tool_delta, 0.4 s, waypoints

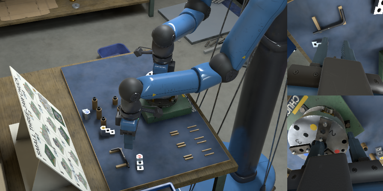R 100 1123 1323, 1 100 1, -17 1 -99, 54. L -4 1164 1089, 0 100 0, 16 0 99, 33. Base. Camera 1250, 2 66 75, 100 -4 0

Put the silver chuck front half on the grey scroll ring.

R505501495502499499460 L500500500500500500500 B500500500
